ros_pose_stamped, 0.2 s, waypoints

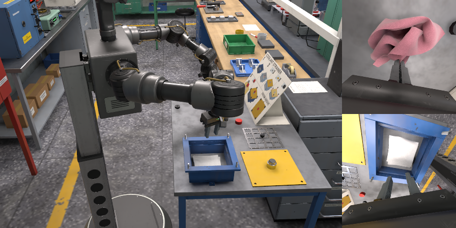R 414 -265 1028, -2 17 -98, -99 -15 0, 36. L 609 238 887, 0 0 -100, 100 -5 0, 3. Base. Camera -44 -1238 1814, 23 81 -54, 96 -29 -3
right_pose: {position: {x: 0.4142, y: -0.2653, z: 1.0282}, orientation: {x: -0.757, y: 0.648, z: 0.065, w: 0.058}}
right_gripper: {position: 0.0361}
left_pose: {position: {x: 0.6092, y: 0.2378, z: 0.8871}, orientation: {x: -0.723, y: -0.690, z: -0.001, w: 0.001}}
left_gripper: {position: 0.0028}
base: {forward: 0.0000, left: 0.0000, turn_left: 0.000}

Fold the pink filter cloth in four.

right_pose: {position: {x: 0.4146, y: -0.2652, z: 1.0280}, orientation: {x: -0.757, y: 0.648, z: 0.065, w: 0.057}}
left_pose: {position: {x: 0.6090, y: 0.2405, z: 0.9006}, orientation: {x: -0.768, y: -0.641, z: -0.006, w: 0.005}}
left_gripper: {position: 0.0000}
base: {forward: -0.0001, left: 0.0000, turn_left: 0.000}
